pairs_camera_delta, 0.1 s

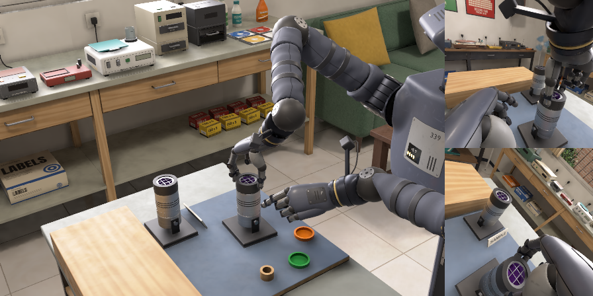R 63 78 1235, 5 88 47, -79 -26 56, 53, tips 14 12 124, 23 80 125, 6 80 125, -10 42 56, -22 41 51. L 145 129 1172, -35 33 88, 93 -3 38, 58, tips 15 3 124, 15 -97 126, 6 -44 74, -10 -41 66, -21 -39 60. Camera 814, -5 -88 -47

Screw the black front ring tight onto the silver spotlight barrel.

R: position x=-1 y=+1 z=+1 rotation rx=+1.6 ry=+23.0 rz=+12.1 grip=-15 thumb thumb_x=+4 thumb_y=+40 thumb_z=-11 index index_x=-2 index_y=-20 index_z=-4 middle middle_x=+0 middle_y=-19 middle_z=-5 ring ring_x=+0 ring_y=+0 ring_z=+0 little little_x=+0 little_y=+0 little_z=+0 | L: position x=-1 y=+0 z=+1 rotation rx=+0.0 ry=+0.1 rz=+0.0 grip=+1 thumb thumb_x=+0 thumb_y=+1 thumb_z=+0 index index_x=+0 index_y=+0 index_z=+0 middle middle_x=+0 middle_y=+0 middle_z=+0 little little_x=+0 little_y=+0 little_z=+0
